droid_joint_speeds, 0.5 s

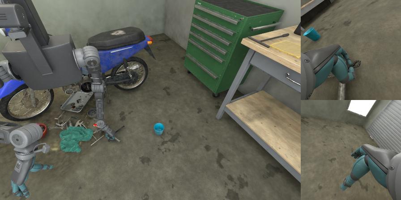R joints 91 18 -91 79 -121 97 -71, 633 -68 683, 0 10 -100, 67 -74 -7, 96, tips 15 -12 123, 21 106 124, 4 106 125, -13 107 122. L joints -21 -2 -17 43 97 32 -33, 132 197 32, 3 -19 -98, -59 -80 13, 2, tips 18 -32 107, 20 -53 108, 7 -45 63, -10 -43 56. Torso joints 7. Base. Camera 986 303 1370, -66 24 -72, 35 94 0

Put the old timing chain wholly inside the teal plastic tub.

[0.00, 0.00, 0.00, 0.00, 0.00, 0.00, 0.00, 0.00, 0.000, 0.000, 0.000, 0.000, 0.000, 0.000, 0.000, 0.000, 0.000, 0.000, 0.000, 0.000, 0.01, 0.00, -0.01, -0.02, -0.01, 0.00, 0.02, 0.88, 0.001, 0.013, 0.004, -0.004, -0.032, 0.005, 0.000, 0.002, 0.010, 0.000, 0.002, 0.007, 0.000, 0.000, 0.000, 0.000]
